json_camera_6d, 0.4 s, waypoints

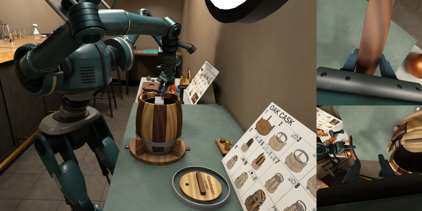R 47 -149 938, 3 57 82, -5 82 -57, 46. L 13 -73 1310, -40 90 19, -38 -35 86, 48. Base. Camera 531, 4 -93 -36
{"right": {"position": [0.047, -0.149, 0.938], "rotation": [0.998, 0.025, -0.049, -0.049, 0.818, -0.573], "gripper": 0.046}, "left": {"position": [0.013, -0.073, 1.310], "rotation": [-0.837, -0.264, -0.479, -0.378, -0.352, 0.856], "gripper": 0.048}, "base": [0.000, 0.000, 0.000]}

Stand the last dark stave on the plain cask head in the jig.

{"right": {"position": [0.076, -0.159, 0.962], "rotation": [0.967, 0.120, -0.224, -0.213, 0.865, -0.455], "gripper": 0.046}, "left": {"position": [0.051, -0.073, 1.188], "rotation": [-0.473, -0.512, -0.717, -0.709, -0.261, 0.655], "gripper": 0.039}, "base": [0.000, 0.000, 0.000]}
